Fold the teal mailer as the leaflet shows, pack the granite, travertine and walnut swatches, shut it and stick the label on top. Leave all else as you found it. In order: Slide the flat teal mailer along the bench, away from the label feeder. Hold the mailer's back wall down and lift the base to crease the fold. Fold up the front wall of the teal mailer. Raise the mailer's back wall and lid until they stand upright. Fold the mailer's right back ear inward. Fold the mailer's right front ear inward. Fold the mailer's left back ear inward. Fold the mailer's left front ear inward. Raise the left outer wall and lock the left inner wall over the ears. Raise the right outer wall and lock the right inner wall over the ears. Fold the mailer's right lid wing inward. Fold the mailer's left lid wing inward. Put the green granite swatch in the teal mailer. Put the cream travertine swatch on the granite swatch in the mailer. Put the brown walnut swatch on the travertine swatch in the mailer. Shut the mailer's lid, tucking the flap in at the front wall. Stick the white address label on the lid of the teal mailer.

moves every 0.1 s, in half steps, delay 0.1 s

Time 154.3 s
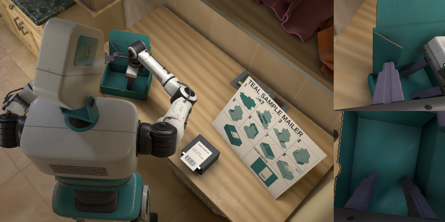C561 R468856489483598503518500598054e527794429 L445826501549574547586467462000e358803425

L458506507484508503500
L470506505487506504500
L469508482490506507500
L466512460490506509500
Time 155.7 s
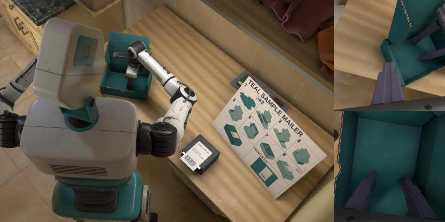C561 R468856489483598503518500598054e527794429 L430829490545584529586467460000e349800422

L501502504
hold
hold
R498474486500500500512 L498502501501510502540
R495432472 L497502497503518503540
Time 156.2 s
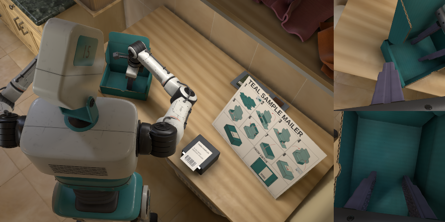C561 R468856489483598503518500598054e527794429 L430829491545584529586467460000e349800423

R498404467503500501500 L496498495505522503540
R510412459503500501500 L496498495505522503540
R534440447505502503500 L495500497505522503537
R555468441508506506500 L496500495506522505500
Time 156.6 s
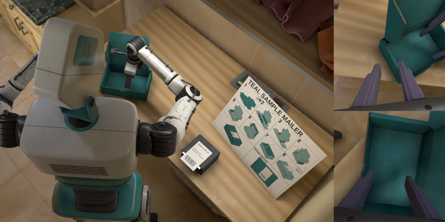C561 R469838481482598506518498598066e537791427 L429829490548585524578471445053e347798423

R564484450504518507500 L496500495506520505500
R564492471500530506500 L496500495505520503500
R562494483496536508500 L494502495505522503500
R560494485496536508500 L494502495505522503500
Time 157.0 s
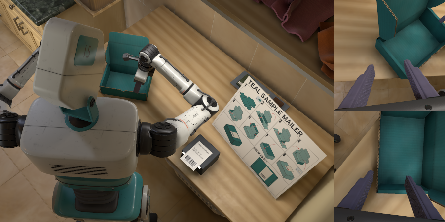C561 R481834472479597512531495595066e549793418 L428829489549585520570475433061e347797424

R561496487497536505500 L496500495505522503500
R559498494497536503500 L496500495505520503500
R555498502496536501500e531488473 L494502495506520505500
R550500505496536501500 L494502495506522505500
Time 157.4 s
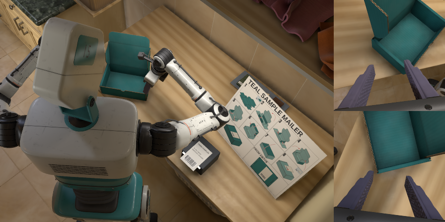C561 R494833470479596516556499583066e558792409 L427829488550585515559479422061e346795424

R549500508496538499500 L497500497505522503500
R550500507496538499500 L496500495503522503500
R553500508497536499500 L494500495503520503500
R551502509497536499500 L494500495505520503500
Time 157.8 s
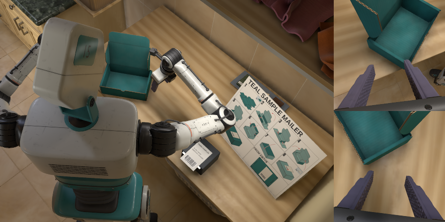C561 R505833471483597518577501564066e563790404 L426829487550586510545484412061e346794426

R551500509497538499500 L494500495505522503500
R550500507498536501500 L494500495506522505500
R550502507498536501500 L496500495506522505500
R550502507496536499500 L496500495505520503500
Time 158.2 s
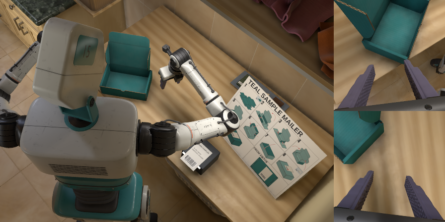C561 R518833473489597521593502537066e566789400 L425829486549587505529489405061e347792427

R550500507496536499500 L494502495505520503500
R550498507497538499500 L492502496505522503500
R550500505497538499500 L494500495505522503500
R550500507498536501500 L495500497505520503500
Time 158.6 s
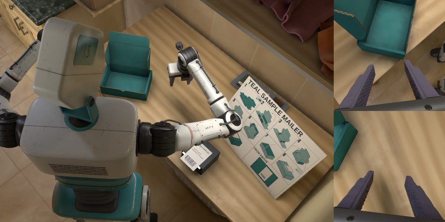C561 R527833475495598520599503513066e567788399 L424829485548588501515493401061e347791428

R550500507498536501500 L495500497506520505500
R550502505496536499500 L494500495506522505500
R550500505496536499500 L494500495505522503500
R550500507497538499500 L494500495503522503500
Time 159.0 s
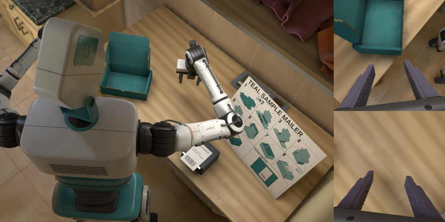C561 R538833476500598518599503485066e569787398 L423829484545589497499497400061e348790429

R552500507497538499500 L494500495503520503500
R548500506497534499500 L495500497505518503500
R528500504500520500500 L497500497505512503500
R509500501500506500500 L499500498
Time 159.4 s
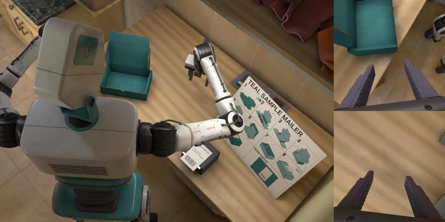C561 R549833478505599515591502459066e569786398 L422829483542590493484500401061e348789431

R500500500
hold
hold
hold
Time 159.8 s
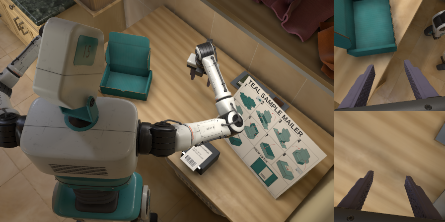C561 R550833478505599515590502456066e569786398 L421829483542591493482501402061e348789431

hold
L499500498
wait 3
R501500497 B500500501
R505500496500502500500 L498500501 B500500503
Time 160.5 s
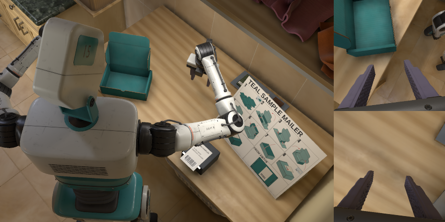C561 R550833478505599515590502456066e569786398 L421829483542591493482501402061e348789431

R506500494 L494500500 B500500506
R506500494500502500500 L489500499500498500500 B500500510
R510500491500502500500 L489500497 B500500513
R515500487500504500500 L487500498500496500500 B500500516
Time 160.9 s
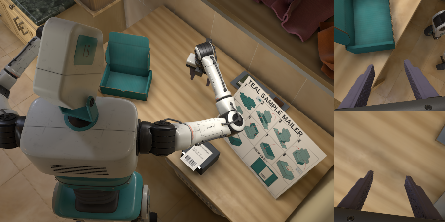C561 R549833479505599516590502457066e569786400 L417829482542591494485501401061e345789427

R520500484500506500500 L489500497 B500500518
R523500479500506500500 L491500496 B500500520
R527500475500506500500 L491500498500498500500 B500500521
R529500475500506500500 L493500498 B500500522
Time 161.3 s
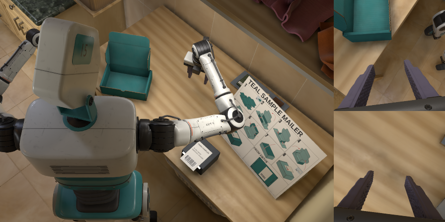C561 R547833481505599516591502459066e570784402 L408829479542591498493501400061e339789419

R533500472500508500500 L495500497 B500500522
R535500470500508500500 B500500522
R535500471500508500500 B500500521
R534500472500508500500 L502500502 B500500519
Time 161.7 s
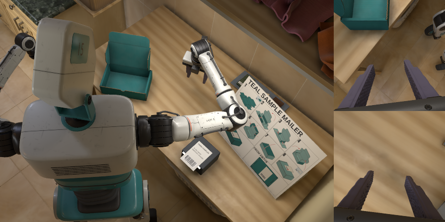C561 R546833482505599516591502460066e572780403 L399829476542591501500501400061e335789412

R534500471498508500500 L504500501 B500500517
R530500472498508500500 L506500503500502500500 B500500516
R527500476500506500500e521460471 L506500503 B500500513
R524500479500506500500 L506500503498502500500 B500500510
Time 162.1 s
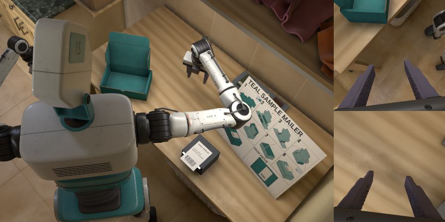C561 R546833481505599516591502459066e574775403 L394829474542591503504501400061e333789408

R522500482 L511500505500502500500 B500500506
R517502486500504500500 L513500505500502500500 B500500503
R515500489 L513500505500502500500
R511500491500502500500 L509500505500502500500
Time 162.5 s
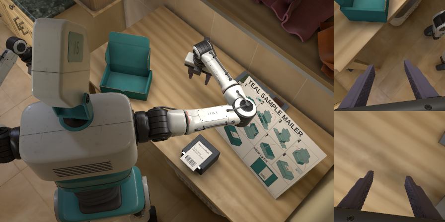C561 R549833479505599516590502457066e577766400 L394829474542591502505500400061e334788408

R505500493500502500500 L506500503500502500500
R502500498 L504500502
R502500498
hold
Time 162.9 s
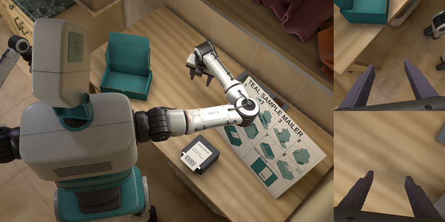C561 R550833478505599516590502456066e577764399 L395829475542591502503500400061e335788409

hold
hold
Re500488504
hold
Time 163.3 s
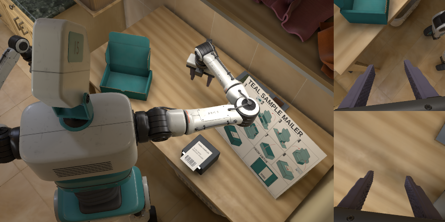C561 R550833478505599516590502456066e577763399 L395829475542591502503500400061e335788409

Re502480502
hold
Re502480502
hold
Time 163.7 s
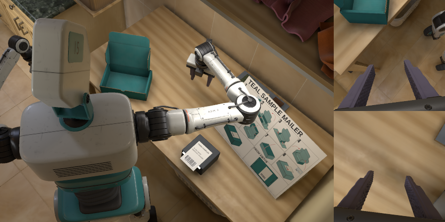C561 R550833478506599516590502456066e578760399 L395829475542591502503500400061e335788409

Re502488502
hold
Re502490502
hold
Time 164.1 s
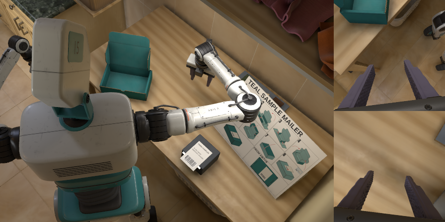C561 R550833478505599516590502456066e578756400 L395829475542591502503500400061e335788408

hold
Re502498502
hold
Re502496502
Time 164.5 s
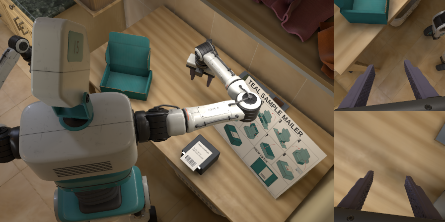C561 R550834478505599515590502456066e578756400 L395829475542591502503500400061e335788408

Re502494502
hold
Re502498502
Re502498502
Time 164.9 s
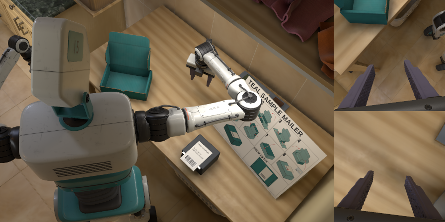C561 R550833478505599516590502456066e578755400 L395829475542591502503500400061e335788408

Re502498500
Re502498500
Re502498500
Re502498500
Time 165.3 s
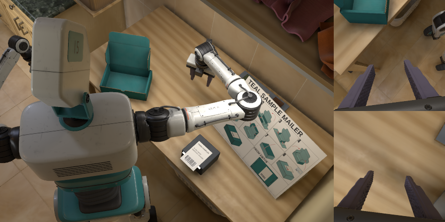C561 R550833478505599516590502456066e578755400 L395829475542591502503500400061e335788408

Re502498500
Re502498500
Re498480504 Le498500500
hold
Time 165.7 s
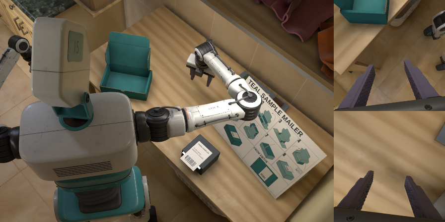C561 R550833478505599516590502456066e578754400 L395829475542591502503500400061e335788408

hold
hold
hold
hold
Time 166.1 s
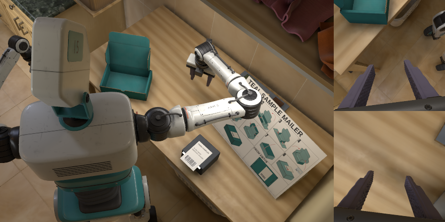C561 R550833478505599516590502456066e578752401 L395829475542591502503500400061e335788408

hold
R543508510500508500500
R588514518498516500500
R606518522498520500500
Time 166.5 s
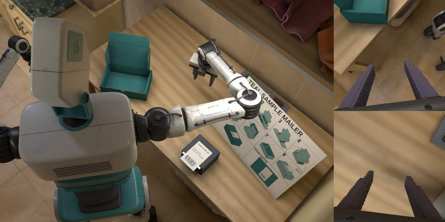C561 R556834479506599515588502453066e578752400 L395829475542591502503500400061e335788408

R605516523498520500500
R603516523500520498500
R603516523500518498500
R605516522498518498500
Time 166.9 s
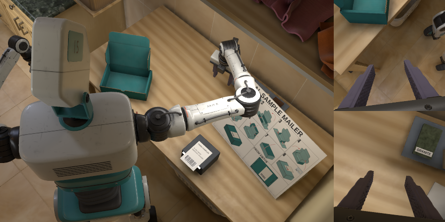C561 R579838484508599512580501440066e577752402 L395829475542591502504500400061e335788408

R605516523498520498500
R601516523500520498500e479506554
R594516521500518498500e472508563
R562508514500512498500
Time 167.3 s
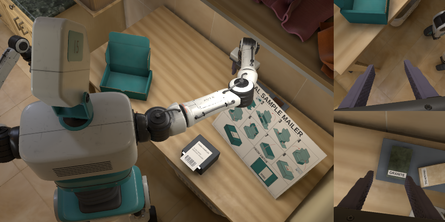C561 R601842489509599510571501429066e573754412 L395829475542591502504500400061e335788408

R523502506
hold
hold
R506522501
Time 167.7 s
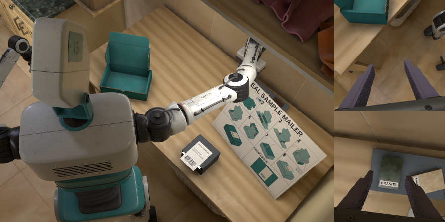C561 R606842490510599509568500427066e570755418 L395829475542591502503500400061e335788408

R510544503
R508548503
R504538502
R500524500
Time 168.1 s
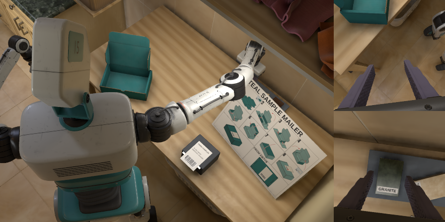C561 R608852491510599509568500427066e567759422 L395829475542591502503500400061e335788408

R500512500
hold
hold
R500500500
hold
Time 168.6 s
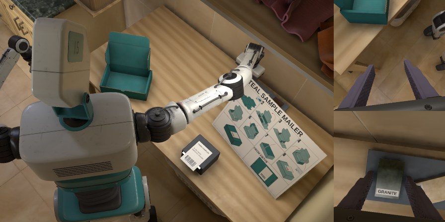C561 R608853491510599509568500427066e567760423 L395829475542591502503500400061e335788408

R500500500500500500494
hold
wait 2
R500500500500500500494
hold
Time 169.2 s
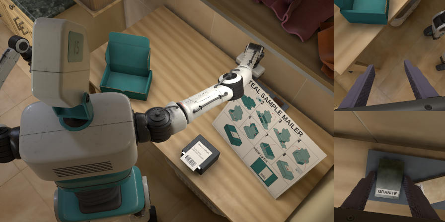C561 R608853491510599509568500427054e567760423 L395829475542591502503500400061e335788408

R500500500500500500494
hold
R500500500500500500494
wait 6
R500492500
R500480500
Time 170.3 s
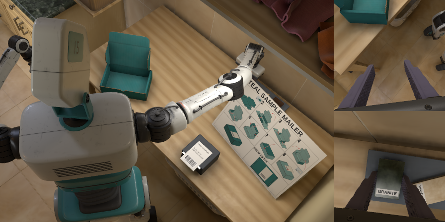C561 R608853491510599509568500427051e567760422 L395829475542591502503500400061e335788408

R500452500
R500434500
R500450498
hold
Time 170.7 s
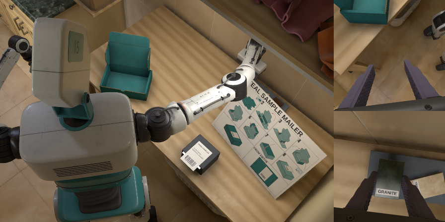C561 R608844491511599510568500427051e569756419 L395829475542591502503500400061e335788408

hold
hold
R457494492500492500500
R416488482500484500500
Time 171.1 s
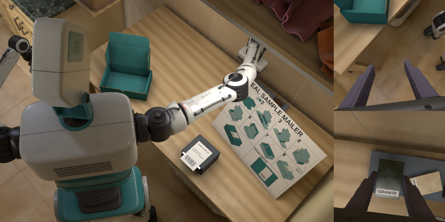C561 R608842491510599509568500427051e570755419 L395829475542591502503500400061e335788408

R399484475500478500500
R395484474500478502500
R391486476500478502500
R391486474498478502500
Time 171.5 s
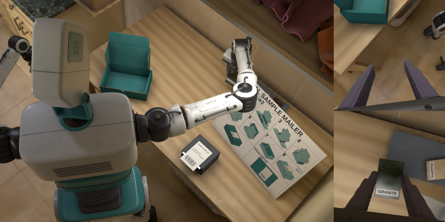C561 R585839485509599512579500439051e577753404 L395829475542591502503500400061e335788408

R391486474498478502500
R391488474498478502500
R391492476500480502500
R392496478500482500500e499494510
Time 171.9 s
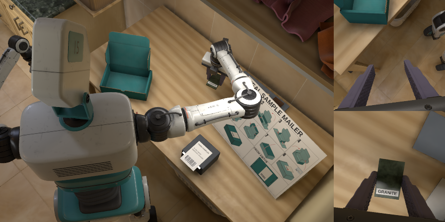C561 R564836480507599512587500451051e578753401 L395829475542591502503500400061e335788409

R392496478498482500500e496492520
R392496478498482502500e493494529
R392498478498484502500e489496535
R392498478500484500500e484494544 Le498500500
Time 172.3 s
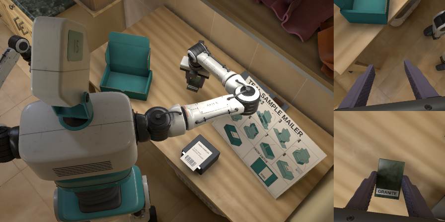C561 R541836475506599513593500463051e576752405 L395829475542591502503500400061e335788408

R392498478500482500500e479494550
R392496480500482502500e473496557
R392498482498484502500e468494563
R390498486500486502500e453492575
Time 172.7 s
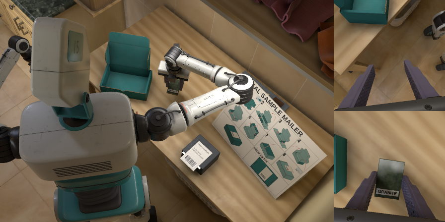C561 R514835470504599514597500477051e570750420 L395829475542591502503500400061e335787408

R392498500
R393500516
R394500526
R394500530
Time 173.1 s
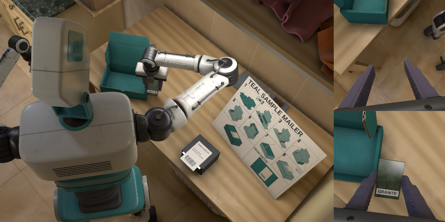C561 R494835470503599514598500481051e559749433 L395829475542591502503500400061e335787408

R399504541e412500566
R408510553e411502556
R428530549e424514543
R453552534500498500500
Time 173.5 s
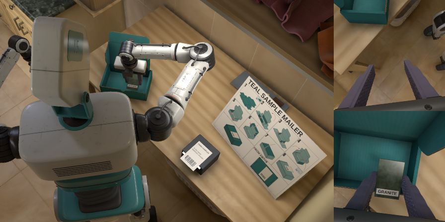C561 R472836479503599513598500481051e539750448 L395829475542591502503500400061e335788408

R474570519
R487582509
R494564505502500502500
R498536502
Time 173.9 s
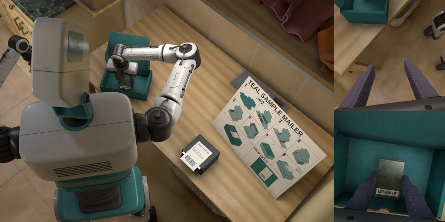C561 R464851484503599513598499482051e529758452 L395829475542591502503500400061e335788408

R502512500
hold
R502500500
hold
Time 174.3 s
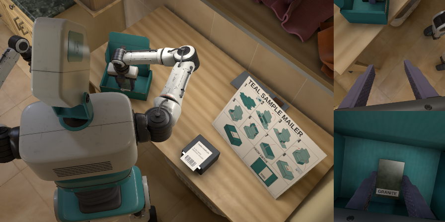C561 R464855484502599514598500482051e529761452 L395829475542591502503500400061e335788408

R500500500500500500514
hold
hold
hold
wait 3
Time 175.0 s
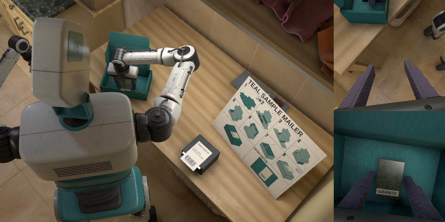C561 R464855484502599514598500482065e528761452 L395829475542591502503500400061e335788408

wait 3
R500498500
R500462500
R502418500e514454499
R517410486e531446491
R537432470
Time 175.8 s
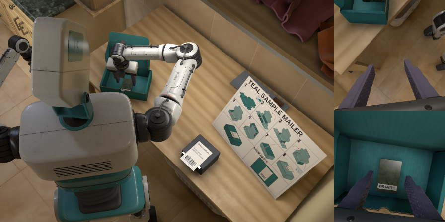C561 R464844484502599514598500482065e530756452 L395829475542591502503500400061e335788408

R562460456
R581478446
R596490451
R603496466
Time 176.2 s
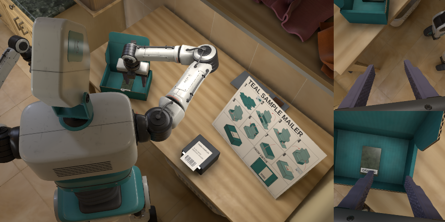C561 R479836474502599514598501482065e545750445 L395829475542591502503500400061e335788408

R608500478498498498500e581494424
R609500484498494498500
R608498496496484496500
R607498510494476497500
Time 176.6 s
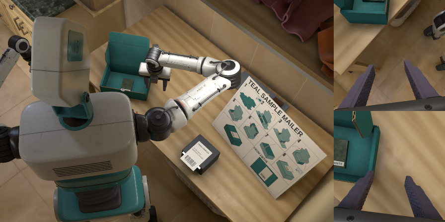C561 R503835469502599514599500486065e564750428 L395829475542591502503500400061e335787408

R608500520494472497500
R608500520494472497500
R610498518495472494500
R610498518495470494500
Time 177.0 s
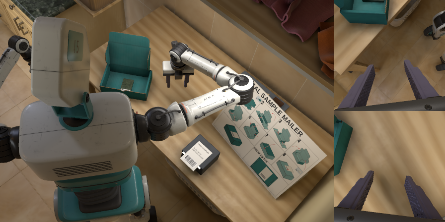C561 R529835474502600509600498509065e574751411 L395829475542591502503500400061e335787408

R608500518494470497500
R608500520494470497500
R610498520496470496500
R610498518495470494500
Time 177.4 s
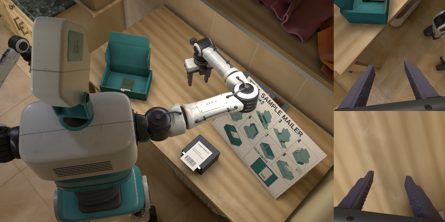C561 R553835478502600505595497531065e576752406 L395829475542591502503500400061e335787408

R604498517495468494500
R598498519493466495500
R596500517493462495500e492492523 Le500500502
R596500517493460495500
